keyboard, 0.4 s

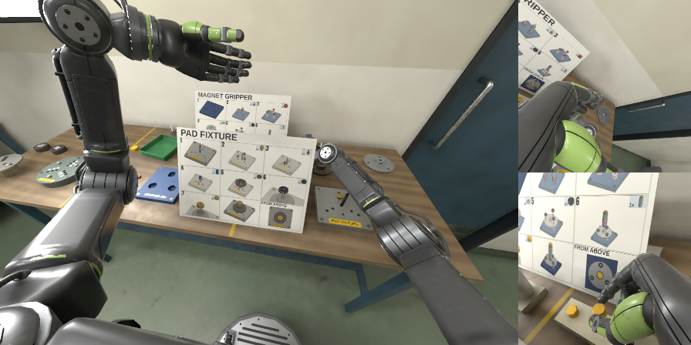R 77 464 550, -74 68 0, -5 -6 100, 6, tips 15 30 125, 16 59 126, 7 44 68, -10 41 60, -21 40 54. L -32 56 387, 99 7 -8, -4 -42 -91, 96, tips 15 12 123, 21 -106 124, 4 -106 125, -13 -107 122, -28 -104 102. Base. Head 10 44. Camera 1431, 0 69 72, 100 0 0

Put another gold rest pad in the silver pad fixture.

R> d66 r46 w4 e14 x6
